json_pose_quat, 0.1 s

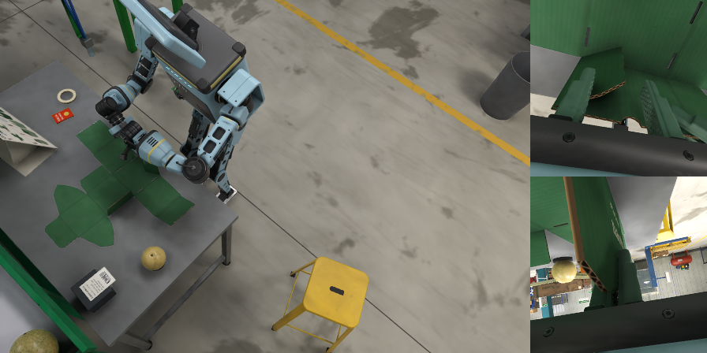R 379 -66 120, 1 80 -60, -100 1 0, 3. L 412 14 133, 0 -1 -100, 4 -100 1, 49. Base. Camera 772 908 1647, -40 -25 -88, -67 74 9
{"right": {"position": [0.379, -0.066, 0.120], "rotation": [0.318, -0.631, 0.634, 0.314], "gripper": 0.003}, "left": {"position": [0.412, 0.014, 0.133], "rotation": [0.005, 1.000, 0.020, 0.000], "gripper": 0.049}, "base": [0.000, 0.000, 0.000]}

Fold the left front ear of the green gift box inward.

{"right": {"position": [0.379, -0.065, 0.118], "rotation": [0.313, -0.632, 0.636, 0.313], "gripper": 0.000}, "left": {"position": [0.427, 0.034, 0.163], "rotation": [0.007, 1.000, 0.005, 0.002]}}
